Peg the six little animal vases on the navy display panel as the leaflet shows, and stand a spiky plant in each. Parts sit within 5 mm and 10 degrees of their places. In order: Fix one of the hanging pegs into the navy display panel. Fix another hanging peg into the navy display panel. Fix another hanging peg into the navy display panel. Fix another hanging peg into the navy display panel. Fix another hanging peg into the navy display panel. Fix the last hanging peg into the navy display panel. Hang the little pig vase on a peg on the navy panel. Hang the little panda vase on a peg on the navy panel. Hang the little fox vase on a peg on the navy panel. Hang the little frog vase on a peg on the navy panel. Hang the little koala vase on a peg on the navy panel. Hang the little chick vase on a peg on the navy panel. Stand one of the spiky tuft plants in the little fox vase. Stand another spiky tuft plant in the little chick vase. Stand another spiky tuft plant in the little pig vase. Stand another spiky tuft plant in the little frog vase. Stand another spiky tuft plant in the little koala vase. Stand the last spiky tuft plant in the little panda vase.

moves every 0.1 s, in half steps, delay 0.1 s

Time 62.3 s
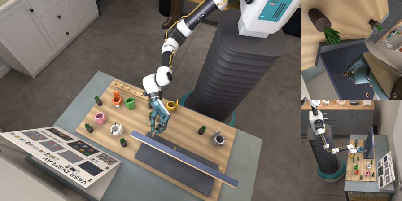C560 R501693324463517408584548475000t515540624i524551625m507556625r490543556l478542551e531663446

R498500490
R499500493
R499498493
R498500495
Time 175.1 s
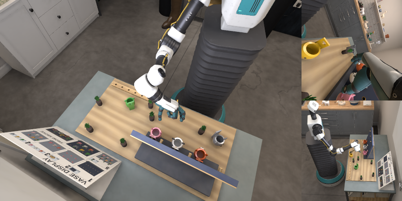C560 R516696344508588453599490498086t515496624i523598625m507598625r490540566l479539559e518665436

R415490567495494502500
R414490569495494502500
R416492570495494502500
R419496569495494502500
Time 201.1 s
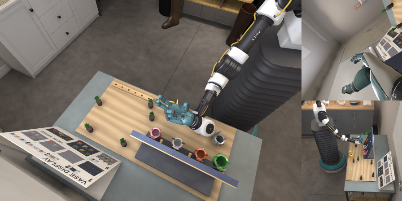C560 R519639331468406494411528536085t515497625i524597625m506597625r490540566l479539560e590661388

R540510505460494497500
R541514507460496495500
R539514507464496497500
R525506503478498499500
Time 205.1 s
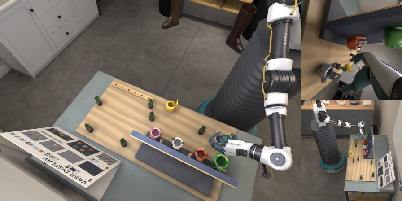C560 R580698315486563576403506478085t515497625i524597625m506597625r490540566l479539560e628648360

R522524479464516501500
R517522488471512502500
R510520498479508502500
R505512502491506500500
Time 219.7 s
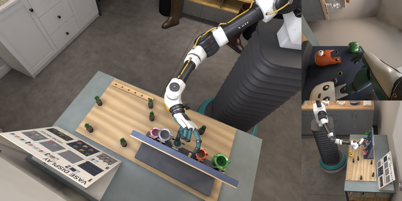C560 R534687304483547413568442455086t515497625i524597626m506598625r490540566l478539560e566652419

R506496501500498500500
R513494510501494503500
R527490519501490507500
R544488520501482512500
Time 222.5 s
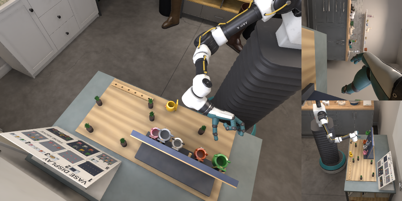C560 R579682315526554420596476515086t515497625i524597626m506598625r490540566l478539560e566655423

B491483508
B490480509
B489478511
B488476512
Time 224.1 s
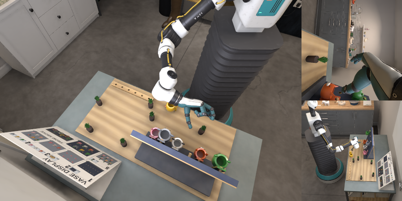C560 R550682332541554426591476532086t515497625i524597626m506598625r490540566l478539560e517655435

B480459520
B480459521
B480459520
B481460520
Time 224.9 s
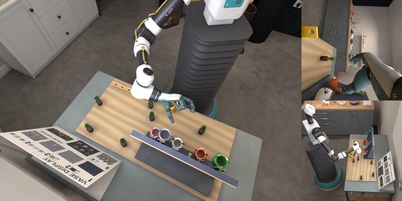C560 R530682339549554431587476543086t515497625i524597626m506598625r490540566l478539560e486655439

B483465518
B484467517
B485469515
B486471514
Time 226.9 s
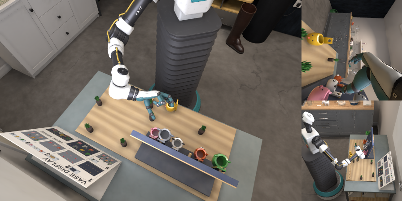C560 R510682344557554437581476553086t515497625i524597626m506598625r490540566l478539560e455655438

R507514529499486508500
R510524542499478513500
R511528549498474514500
R509530552498470514500
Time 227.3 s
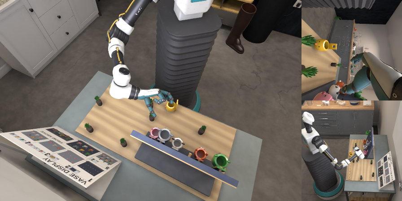C560 R511687352560557445575483564086t515497625i524597626m506598625r490540566l478539560e455657439

R508534556497468516500
R507534558497470516500
R507534558499470517500
R506536555500470515500
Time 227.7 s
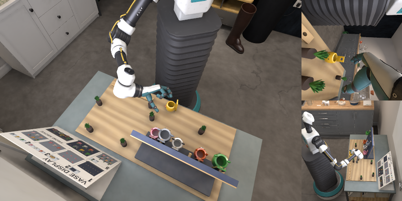C560 R513695364564563457561492579086t515497625i524597626m506598625r490540566l478539560e457660441

R504538554498468514500
R499538550498470514500
R496538542500474515500
R501534527500480511500
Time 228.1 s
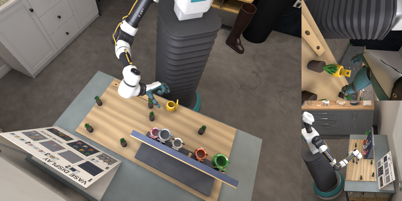C560 R512704375565570470543498590086t515497625i524597626m506598625r490540566l478539560e461664443

R507526514499488508500
R507514503500494504500
hold
hold
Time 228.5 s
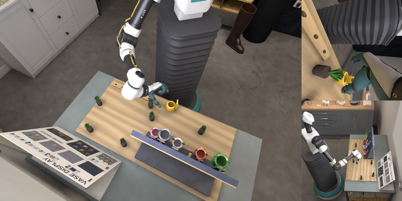C560 R513708377565572474538500593086t515497625i524597626m506598625r490540566l478539560e465667443

hold
hold
hold
R502498501
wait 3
R519518493t500504500i500496500m500494500
R535536485
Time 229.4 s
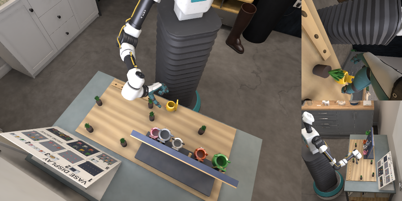C560 R514710376564572474538500593083t515498625i524596626m506596625r490540566l478539560e467668442

R544542485t500504500i500496500m500495501
R540538485t500504500i500496500m500495501
R532532488t500504500i500496500m500495500
R524524491t500504500i500496500m500495500
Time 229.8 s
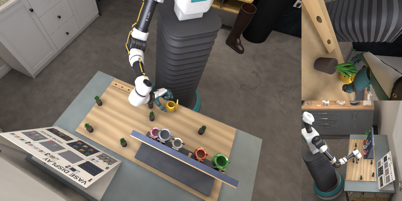C560 R521717373565572474538499593072t515503625i524591626m506589626r490540566l478539560e477672440

R515514496t500504500i500496500m500495500
R510506498t500504500i500496500m500495500
R504502500497500501500t500504500i500496500m500495500
Rt500504500i500496500m500495500
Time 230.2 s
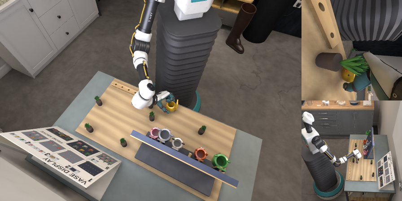C560 R524721371565572474538500593061t515508625i524585626m506582626r490540566l478539560e483674438

Rt500504500i500496500m500495500
Rt500504500i500496500m500494500
Rt500504500i500495500m500494500
Rt500504500i500495500m500499500
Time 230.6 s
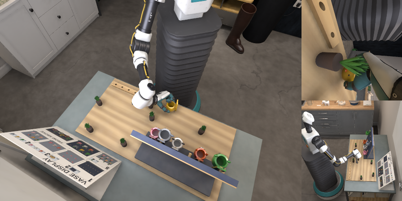C560 R524721372565572473538501593051t515512625i524580626m506576626r490540566l478539560e483674438

Rt500499500i500495500
Ri500494500m500501499
Rt500503500i500499500m500496499
Rt500510499i500498499m500495499r500500498l501500499
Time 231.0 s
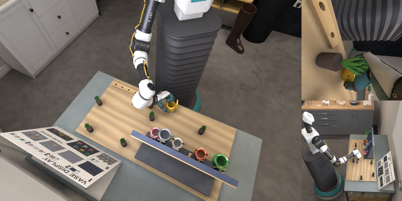C560 R524721372565572473538501593050t515511625i524576626m506576625r490540566l478539560e482674438

Rt501514499i499496499m500493499r500500497l501500497
hold
R504494502t501513498i499494499m500493498r500500497l501500497
R504482502500502500500i500494499r500500497
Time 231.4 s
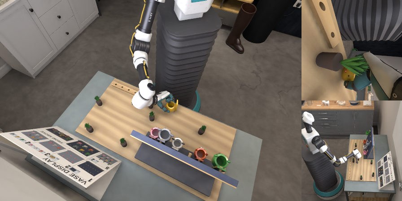C560 R524721371564572473538501593047t515514625i523576625m506575625r491540563l479539557e482674438

R503468497502504501500l500500498
R508464482503516503500r500500497l500500498
R517464466505530509500
R522464457505536509500t499513499r499501497l500501498
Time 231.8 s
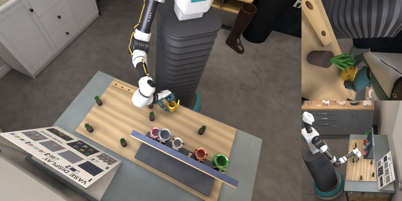C560 R525716369561573470545500589047t516513624i524576625m507575625r491540559l479540554e481673438

R524464452506538507500
R523464449506538507500
R524462447506540507500r500501499l500501498
R523460449504538506500
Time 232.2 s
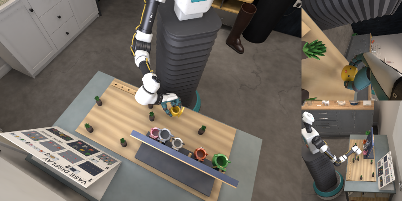C560 R529709358546578458567499574047t515513625i524575625m507575625r490541557l478541552e484673436

R521460448504538506500
R520460450504540506500r500502499
R518460451505540504500
R518458451503538503500
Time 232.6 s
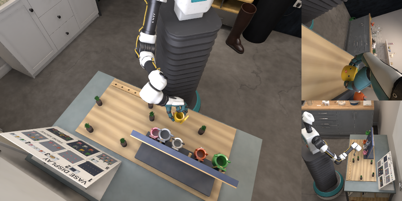C560 R533701345528582450587500549047t515513625i524575625m507575625r490543556l478541551e492673431

R518458451503538503500
R520458452503540503500
R518458451503540503500
R517458453503538503500
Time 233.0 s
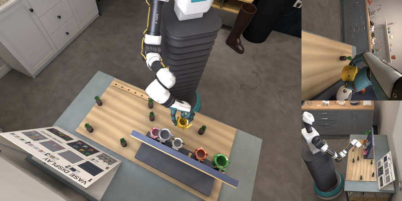C560 R535693334511584447597501522047t515513625i524575625m507575625r490543556l478541551e501672426

R514458454503538503500
R513456456503540503500
R515458456504540502500t501513498
R514458458502540501500
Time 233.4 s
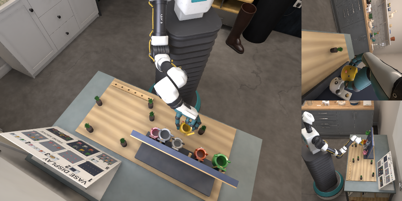C560 R537685324495586449600502494047t515513625i524575625m507575625r490543556l478541551e512669420

R514456458501540503500
R513456462503538503500
R515456461503538503500
R514458465501538503500
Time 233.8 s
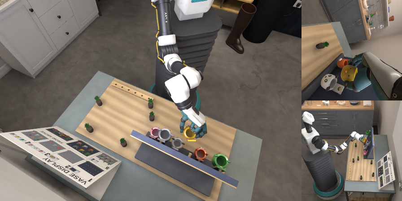C560 R539678316482587454595504470047t516513624i524576625m507575625r490543556l478541551e520665416

R514460465501540503500
R510460467501540503500
R510464469501538503500
R504474471501530503500
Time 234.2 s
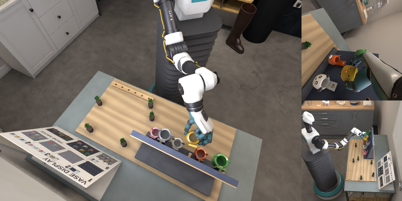C560 R540671308469587463583506444047t516513624i524576625m507575625r490543556l478541551e529657410

R499486473501520503500
R496494485
R499496497497502501500
R501494503497500501500
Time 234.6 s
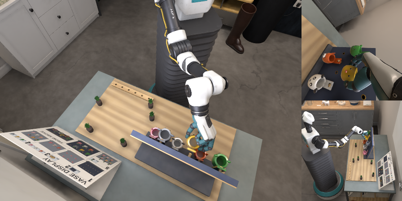C560 R540669304463587467575507434047t516513624i524576625m507575625r490543556l478541551e532651407

hold
hold
R501496498497500503500
R499494493494500504500
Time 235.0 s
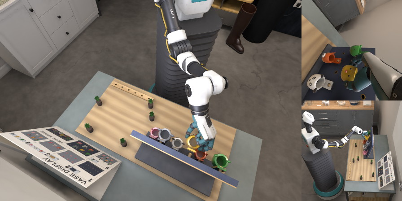C560 R540668304463587467575507434047t516513624i524576625m507575625r490543556l478541551e532651407

R497496492494500504500
R495496491
R495498491497500501500
R496498489
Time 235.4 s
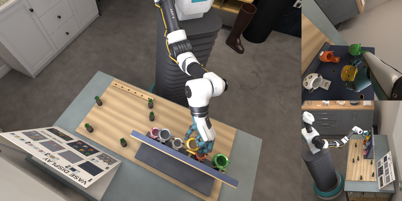C560 R539669301461585464575506434047t516513624i524576625m507575625r490543556l478541551e532651406

R495500491
R496500494
R499500497
R500500500
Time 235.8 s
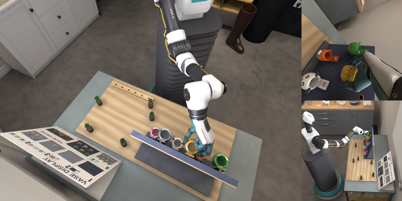C560 R538670299461585464575506434047t516513624i524576625m507575625r490543556l478541551e531650405

R500498500
R500498500
R500496500
hold
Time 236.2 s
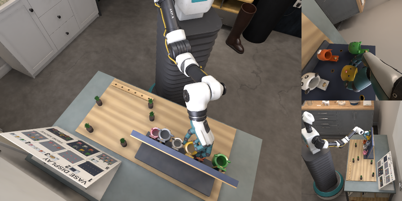C560 R537670298461585464575506434047t516513624i524576625m507575625r490543556l478541551e531650405

hold
hold
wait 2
R502494505
hold
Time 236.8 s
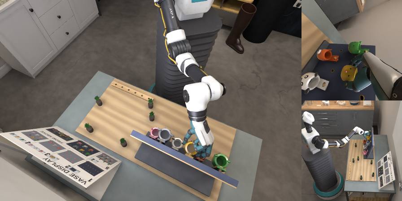C560 R537670298461585464575506434047t516514624i524576625m507575625r490543556l478541551e531650405

hold
hold
R501498503t500506500i500498500m500496499
Rt501500500i500499500m500499500
Rt500498500i500502500m500502500
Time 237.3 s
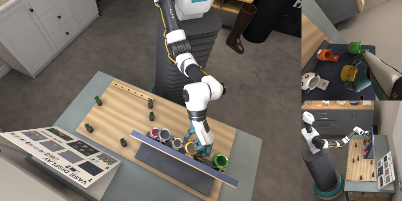C560 R537670298461585464575506434048t516513624i524576625m507575625r490543556l478541551e531650405

R503496503t500496500i500504500m500505500
Rt499491500i500512500m500513500r500499502l500499501
Rt499483500i500519500m500520500r500497503l501498505
Rt499488500r500498506l500499504
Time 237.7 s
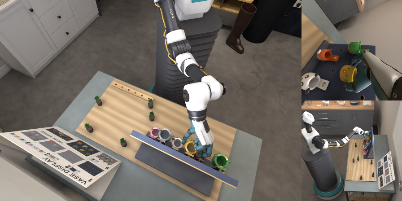C560 R537670298461585464575506434065t516505625i524585626m507585626r490542557l478541551e531650405

Rr500499504l500499503
R502496505l500499504
R509490519r500500502l501499504
R517486534
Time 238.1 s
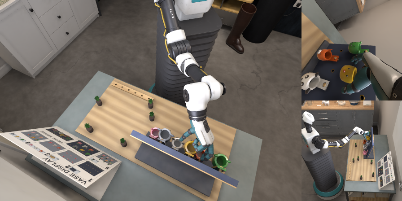C560 R538670300461585464575506434086t515496625i524597625m507597625r490540562l478539558e531651406

R525484546502498501500r500500502
R532486552503494503500r500500502l500500501
R537502539506484507500r500500502
R542520519508474510500r500500502
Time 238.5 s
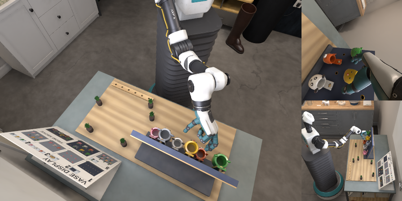C560 R543668308461584463577508437086t515496624i524597625m507597625r490540564l479539559e535654410

R541534506508468512500
R542538499507466514500
R537540495502466514500
R535538491498466514500
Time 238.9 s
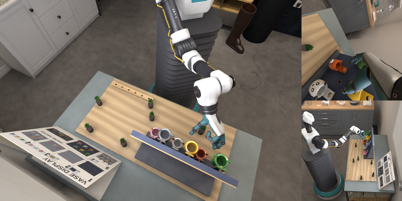C560 R552677308462582458589520459086t515496625i524597625m507597625r490540566l479539560e538652410

R534540489493468515500
R531540485491468516500
R531544485485472518500
R529542485480474520500
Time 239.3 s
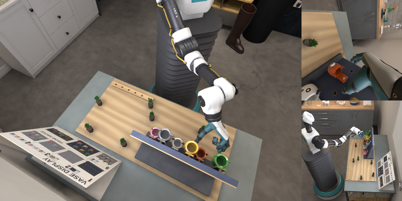C560 R558684304464577447593528477086t515496625i524597625m507597625r490540566l479539560e540651410

R531542490478478521500
R531538494478482521500
R524532495482486516500
R512524492486490511500
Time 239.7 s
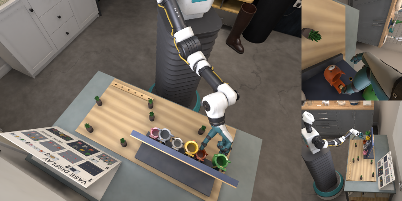C560 R564693301463562431591539486086t515496625i524597625m507597625r490540566l479539560e543652412

R504512495491494505500
hold
R501496503
hold
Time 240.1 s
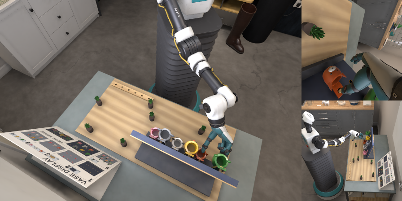C560 R565696300464557427590541487086t515496625i524597625m507597625r490540566l479539560e543652412

R500498500
R495504491
R490510482499502502500
R489510480
R492508483
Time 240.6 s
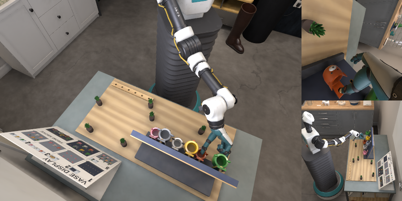C560 R563698297462557427590542486086t515496625i524597625m507597625r490540566l479539560e542648409

R496504489
R496500494
R496498494t500501500
R494500493
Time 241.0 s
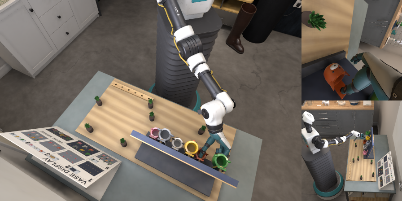C560 R562699295462557427590542486087t515495624i524597625m507597625r490540566l479539560e542646407

Rt499501500
hold
R503494508t499502500
R507494514
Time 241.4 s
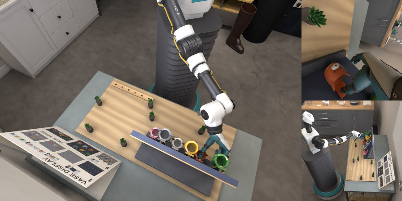C560 R562699294462557427590542486087t515495624i524597625m507597625r490540566l479539560e541644405

R508494512
hold
Rt500499500
hold
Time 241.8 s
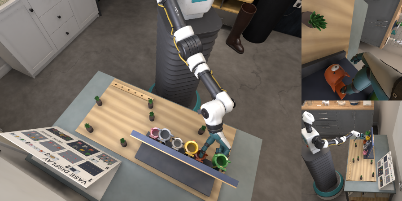C560 R562699295462557427590542486085t515497624i524597625m507597625r490540566l479539560e542647407

R502494505501500498500
R506484511501500494500
R510472518501500487500
R512452517504502477500
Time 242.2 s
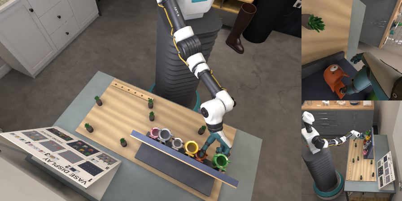C560 R563696297465559427592537486086t515496624i524597625m507597625r490540566l479539560e542650409

R510432511502504470500
R503420503502506466500
R498418499500508465500
R493416492498510466500
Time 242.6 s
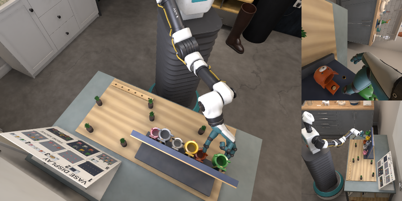C560 R565682298477567429597515483086t515496624i524597625m507597625r490540566l479539560e539653411

R492420490498510466500
R489424486496512465500
R488428483495514467500
R490432482495514467500
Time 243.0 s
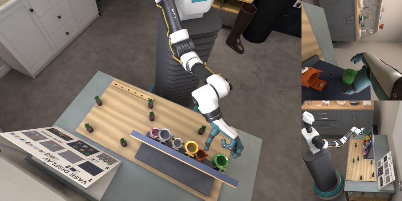C560 R563667294488569429596491474086t515496624i524597625m507597625r490540566l479539560e535653409

R491436481495512467500
R497444481496512465500
R503450479496512465500
R509458480495512467500
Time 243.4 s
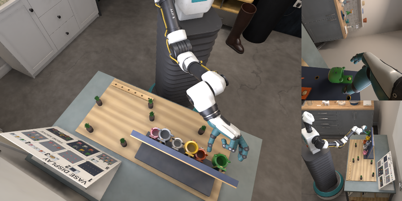C560 R562657290497569428590470467086t515496624i524597625m507597625r490540566l479539560e533652407

R514462480495512467500
R517468481495512467500
R518472480495510467500
R517484481496508474500
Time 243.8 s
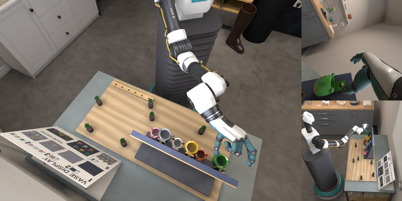C560 R565649285509566425575446461086t515496624i524597625m507597625r490540566l479539560e532649405

R511494481497506481500
R507500490498504490500
hold
hold
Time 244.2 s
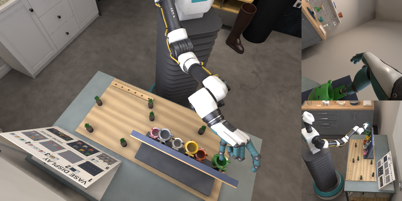C560 R567649282512564424568439459086t515496624i524597625m507597625r490540566l479539560e533648404

hold
R505504494
R507512484500498500500
R504512482
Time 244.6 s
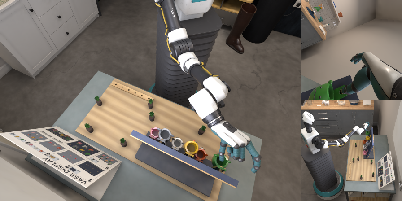C560 R567650280512564424569439460086t515496624i524597625m507597625r490540566l479539560e533646403

R500508485
R500504491
R499500493
R498498495
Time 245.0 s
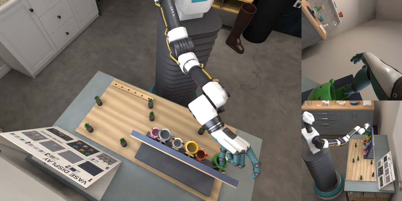C560 R567652277513564424569439460086t515496624i524597625m507597625r490540566l479539560e532643401

R498498495
hold
hold
R504494511t498501500
